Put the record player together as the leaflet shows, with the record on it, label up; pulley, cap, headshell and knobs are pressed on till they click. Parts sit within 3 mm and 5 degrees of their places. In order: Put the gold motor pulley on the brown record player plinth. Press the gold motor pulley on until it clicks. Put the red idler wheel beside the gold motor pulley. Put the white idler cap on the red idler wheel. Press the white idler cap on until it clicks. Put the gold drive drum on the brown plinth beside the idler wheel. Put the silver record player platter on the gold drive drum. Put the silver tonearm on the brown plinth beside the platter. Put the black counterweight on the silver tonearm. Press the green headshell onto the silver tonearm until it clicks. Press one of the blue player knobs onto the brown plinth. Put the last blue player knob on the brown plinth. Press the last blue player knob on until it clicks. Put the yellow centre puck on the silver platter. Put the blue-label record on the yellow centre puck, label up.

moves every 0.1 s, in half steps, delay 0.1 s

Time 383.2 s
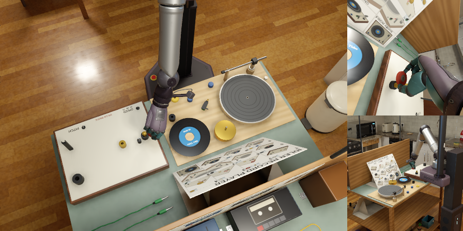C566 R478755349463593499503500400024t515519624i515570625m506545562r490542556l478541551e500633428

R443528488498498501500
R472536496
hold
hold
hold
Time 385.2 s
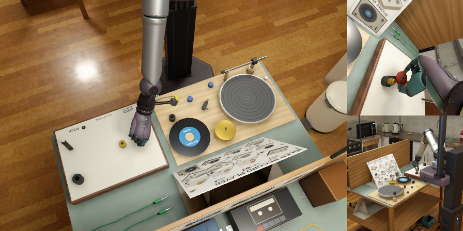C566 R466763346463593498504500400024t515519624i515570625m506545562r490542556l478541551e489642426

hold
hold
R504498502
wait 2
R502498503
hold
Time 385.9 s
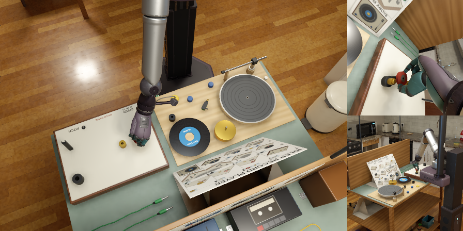C566 R466763346463593498504500400024t515519624i515570625m506545562r490542556l478541551e489642426

hold
R502512503
R502524503e488524496
R502526503e488524496
Re493516497
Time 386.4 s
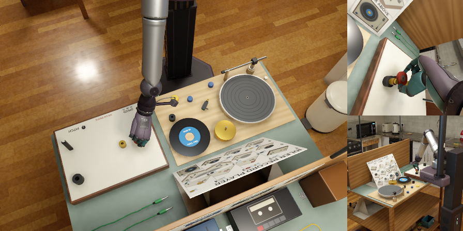C566 R466765346463593498504500400024t514519624i515571625m506545562r490542556l478541551e488644426

hold
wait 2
Rt502507499i501494499r500501500
R502496503t500502500i500498500
Rt500499500i500501500r500499500
Rt500497500i500503500r500499500
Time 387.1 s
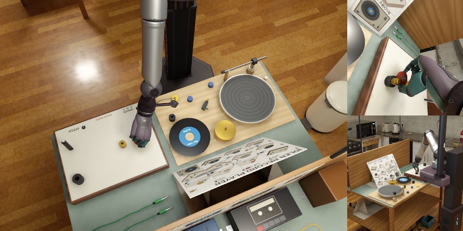C566 R466766346463593498504500400025t514519624i515572625m506545562r490543556l478541551e487646426

R501494502t500495500i500505500
R501490502t501493500i500508500m500499505r500500503l500499501
R505470504t501496500m500498507r500499504l500498505
R510452505501504502500m500499508r500499507l500499504
R518444510501516502500m500500506e580452496
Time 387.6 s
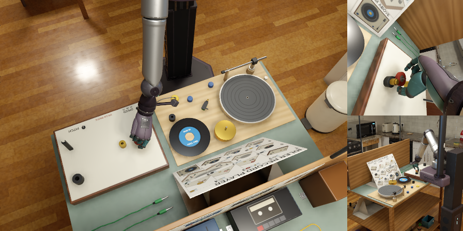C566 R467764346463593498504500400034t514513624i515580625m506543568r490541560l478540554e488644426

R523444511501528502500m500500504r500500504l501500502
R528446515499536503500m500500503e624464492
R556448529499540503500r500500502l500500502e615458504
R586454553499540503500l500500502
R615466572500530504500
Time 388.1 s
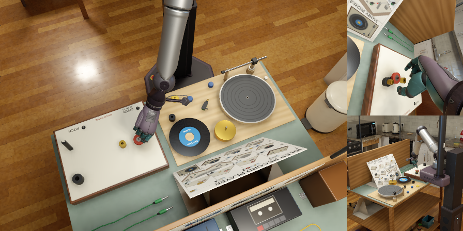C566 R474752349463593506482499402035t514512624i515581625m506543574r490541565l478540557e509634426

R629476583501516506500
R634486584501500506500l500500501
R636490583501490506500
R634494584501484509500
R634496584501484509500
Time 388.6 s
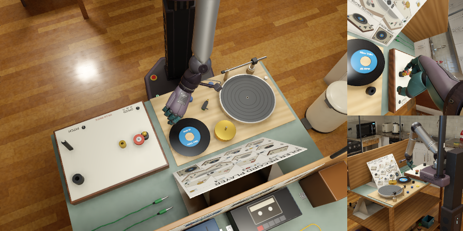C566 R501748366459591509476499403035t514512624i515581625m506543574r490540566l478540559e528624432

R633498583501484506500l501499500
R633498583501486506500
R632498581501486506500
R631500584501488506500
R630500582500488504500
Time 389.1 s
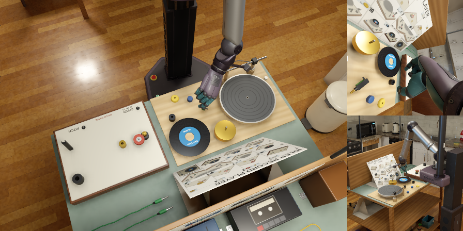C566 R530747383454589504488498401035t514512624i515581625m506543574r490540566l479539559e544619440

R630500582500488504500
R630500582500486504500e566504539
R630500582501486506500e567508541
R631502584501486506500
R630502582501486506500
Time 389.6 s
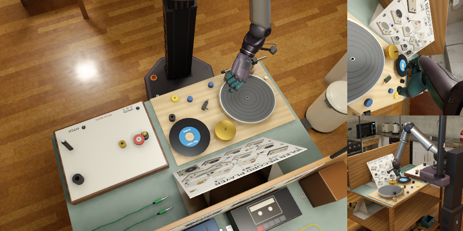C566 R559747400450587499498498400035t514512624i515581625m506543574r490540566l479539559e558619449

R630506582501486506500
R630510582501486506500
R630514582501484506500
R629518580501482506500
R620522577501478506500
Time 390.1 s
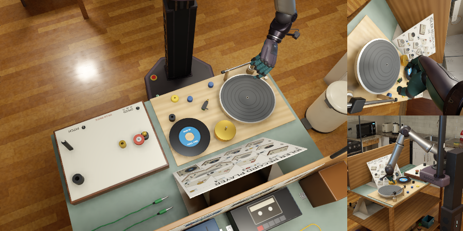C566 R588749417446584494509499400035t514512624i515581625m506543574r490540566l479539559e571624456

R610528571500474504500e563548541
R596540565499470503500
R589554560499464503500
R568576550499456503500
R548594536499450503500
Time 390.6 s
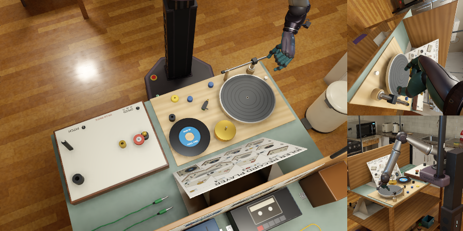C566 R610758430446582482530499405035t514512624i515581625m506543574r490540566l479539559e584634464

R528600527499450503500
R520594521499454503500
R511564514500468500500
R504534507
hold
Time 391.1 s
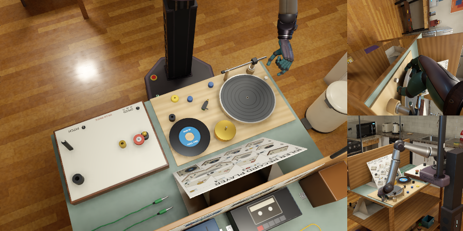C566 R617776435452581466558500419035t514512624i515581625m506543574r490540566l479539559e593649469

hold
R496498500
hold
R493500497t500511500i500489500
R486508492t501508500i501493500
R477516486t500502500i500497500
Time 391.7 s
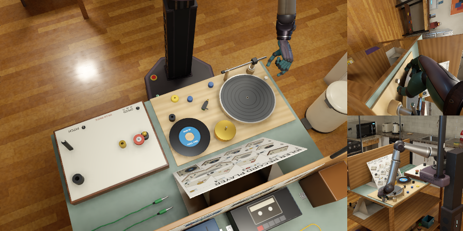C566 R617777434453581465559500419031t515515624i515578625m506543574r490540566l479539559e593650469

R473522483t500503500i500495500
R475522482
R478522488
R482522490t500504500
R483522492t501508499i501490498m500500499r500500499
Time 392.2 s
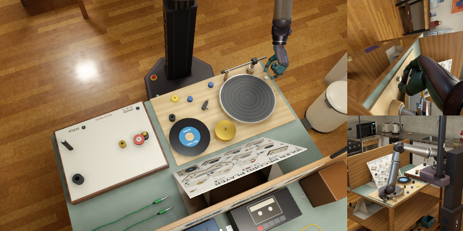C566 R612781431453581466559500419020t515522624i515569626m506543574r490540566l479539559e593653467

R486516492t500502500i500499500m500500501r500499500
R491510496m500500501r500500501
Ri499505501
hold
R498498501
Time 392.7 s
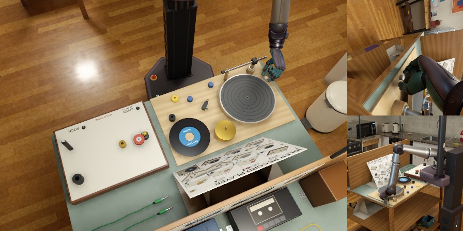C566 R610785430453581465559500419016t515525624i515568626m506543575r490540566l479539559e594656466

Rr500500499
hold
hold
R496498500
hold
hold
R497498499
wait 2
Rt500504500i500494500
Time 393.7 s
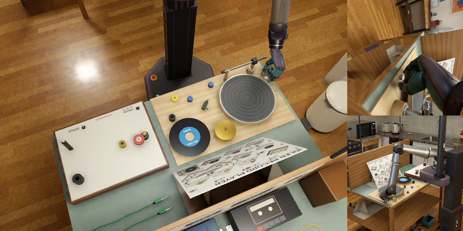C566 R610785429453581465559500419016t515525624i515569626m506543575r490540566l479539559e593656466

hold
Rt500504500i500493499
Rt500503500i501493499
Rt500503500i501495500
Rt500503500
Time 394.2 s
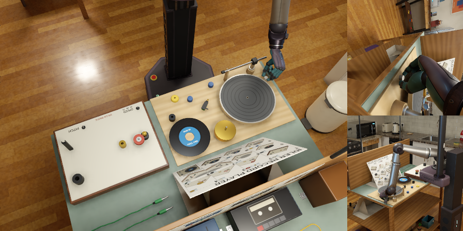C566 R610785429453581465559500419007t515530624i516560625m506543575r490540566l479539559e593656466

Rt499500500i499500500
Rt500504499i500495498m500500498r500500499
Rt501508498i501491497m500500497r500500497l500500498
Rt502511497i502490496m500500497l501500497
Rt501510497m500500497r500500497
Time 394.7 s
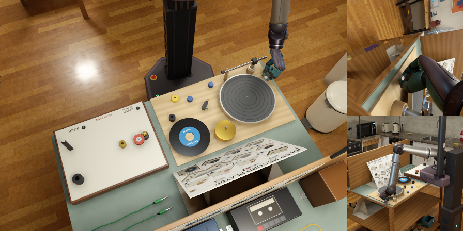C566 R610785429453581465559500419005t515531624i516557625m506544573r490540564l479539558e593656466

Rt501511497i502490497m500500497r500500497l501501497
Rm500500497r500500497
Ri501490497m500500497r500500497l500500498
Rm500500497r500500497l500500498
hold
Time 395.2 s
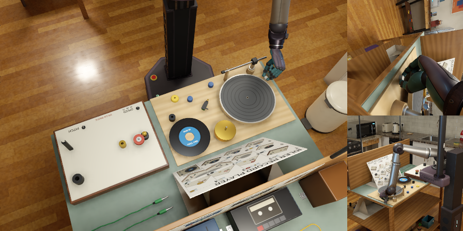C566 R610785429453581465559500419004t515531624i516557625m506544568r491540560l479539554e593655466

R499498503m500500497r499501498l500501498
R504486507e503488512
R513470513m500500497l500501499e502478515
R521454520m500501498r500501499l500501499
R524446523
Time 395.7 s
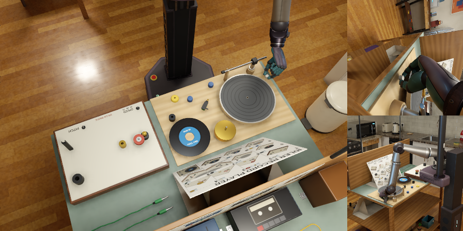C566 R612782430453581465559500419004t515531624i516557625m507544564r490541557l479541552e594654467

R489440502500506500500
R444438471498512501500r500501499l500501500
R402438443498516501500
R382440430500518500500
R372448426500516500500
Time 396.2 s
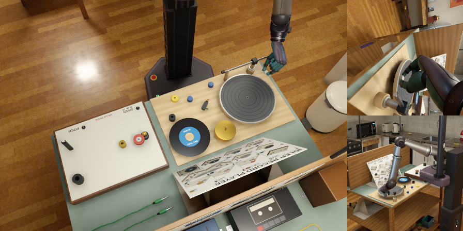C566 R604770426450581468554500416005t515531624i516557625m507545563r490542556l478542551e589642466

R367458425500514500500
R364468424500516500500
R363476422500520500500
R362480421500524500500
R364484420500526500500
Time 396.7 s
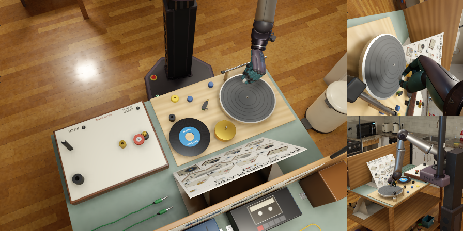C566 R575762410447581475542500409005t515531624i516557625m507545563r490542556l478542551e577632456

R364486420500526500500
R362488421500524500500
R362490421498522501500
R362492421498522501500
R362494421500522500500
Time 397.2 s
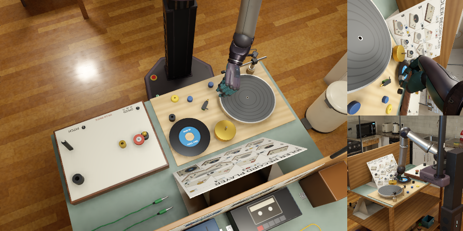C566 R546760392443581485526500403005t515531624i516557625m507545563r490542556l478542551e565629445

R362494421500522500500
R362492421500522500500
R362492421500524500500
R362492421500524500500
R365492421498526501500
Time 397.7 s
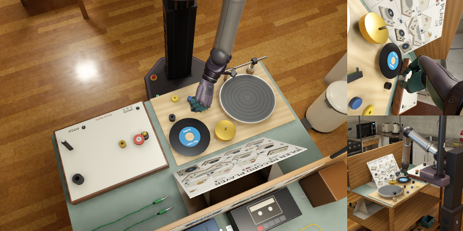C566 R517758375441581495508500400005t515531624i516557625m507545563r490542556l478542551e551631435

R372490426498522501500
R383490431497516499500
R389490437499510498500
R391488438500510500500
R391486438500510500500e451532474
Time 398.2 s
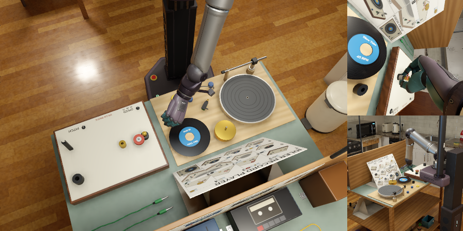C566 R490757360441581503495500400005t515531624i516557625m507545563r490542556l478542551e540637428

R394486438498512501500e447532474
R396488442497514499500
R405492445497514499500
R431512460500510500500
R458532477
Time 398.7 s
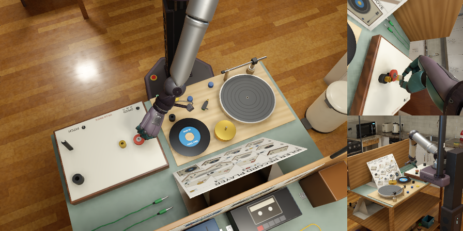C566 R469755347442581509485500401005t515531624i516557625m507545563r490542556l478542551e528643422

R480534491
hold
R500504500
hold
hold
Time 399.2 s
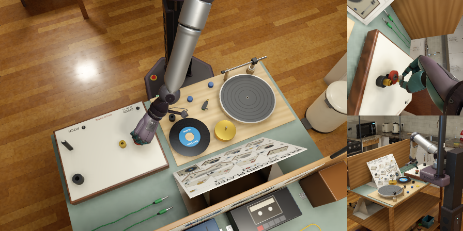C566 R465760345442581510484500401005t515531624i516557625m507545563r490542556l478542551e522649420

hold
hold
hold
R500500504
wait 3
R501500502
R502504503
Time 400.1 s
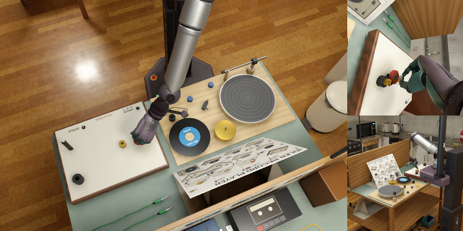C566 R465760345442581510484500401005t515531624i516557625m507545563r490542556l478542551e522649420

R502508503
R501512502
R499512503
R499512503e507518496
hold
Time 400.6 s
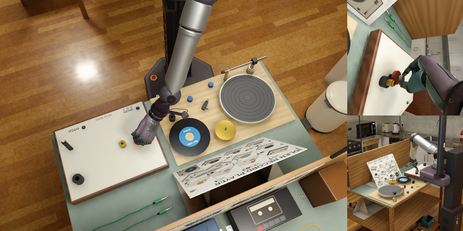C566 R465762346442581510484500401005t515531624i516557625m507545563r490542556l478542551e522650419

hold
R499500503
hold
hold
hold
Rt501505499i501495499
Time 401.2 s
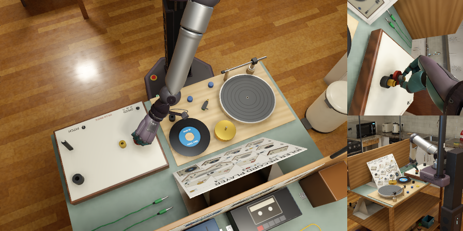C566 R465763345442581510484500401005t515531624i516557625m507545563r490542556l478542551e524652419

Rt500499500i500499500
R499500503t500498500i500502500
Rt500496500i500504500
Rt500497500i499504500
Ri499505500m500500501r500500501l500500501
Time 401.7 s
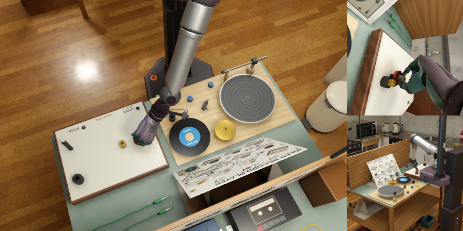C566 R465763345442581510484500401010t515528624i516561625m507545563r490542556l478542551e524652419

Rt500501500i499504500m500498504r500500503l501498503
Rt500501500i500503500m500498505r500499503l501497504
Ri500502500m500499507r500498507l500499504
R499496503m500500506r500499505l500500503
R498490501506500499500r500500504l500500503
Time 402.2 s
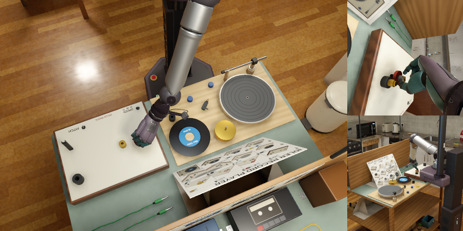C566 R465763345442581510484500401012t515528624i515566626m507543570r490540562l478540556e524652419

R499480498517500497500r500500502
R499470506523500495500m499501502r500500502l500500502e405460509
R504470526518500496500
R508480540l501500501
R509494534m500500501
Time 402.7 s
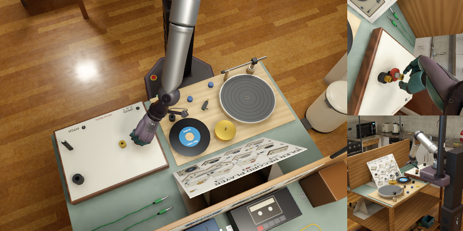C566 R465759348443580518484511402012t515528624i515566626m506544574r490541566l478540559e512646421

R506506517l501499501
R501516506
R499522503
R499528503
R500530504
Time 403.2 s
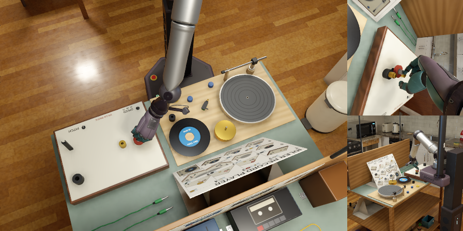C566 R466761350443580519484512402012t515528624i515565625m506543574r490540566l479539560e514645421

hold
R501520509i500503501
R501504509
R501488509i500505501
R501476509i500504501
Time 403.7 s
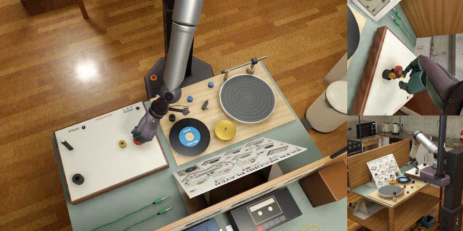C566 R466761350443580518484511402011t515528624i515564625m506543574r490540566l479539560e515646421

R499468506i500503501
Ri499500500
Ri500499500
R499496503
Ri500499500
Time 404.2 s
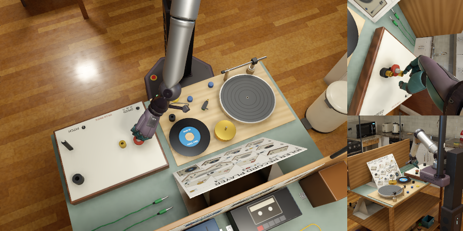C566 R467757351443580519484512402013t515528624i515567626m506544575r490540566l479539560e513641422

hold
Rt500496500i500503500
R509492504498502497500t500484500i500515500
R523484507494506494500t500473500i500526500
R550486509492508491500t500466499i500533498
R574496513492508491500t500475498e545488505
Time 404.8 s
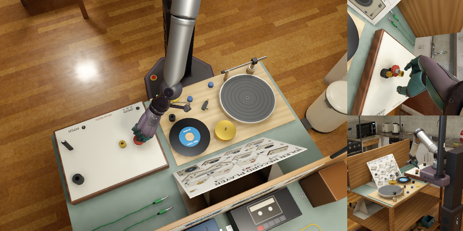C566 R469756351446582519482510402044t515507625i515588626m506544575r490540566l479539560e513640423

R581506513490510487500i500512498e551494504
R575508515487516482500e548494506
R564506512482522478500e539492506
R558504514479524473500
R557504512476526472500
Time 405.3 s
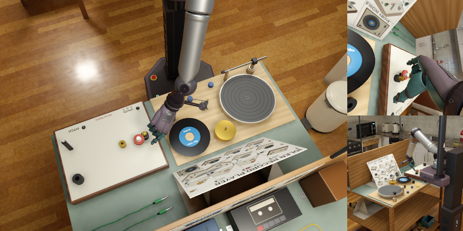C566 R485757353458589515472504404072t515488623i515606624m506544575r490540566l479539560e523637424

R561506514477526470500
R565508514477526470500
R569508516475526471500e574504513
R573510516476526472500e590512517
R579510517476526472500
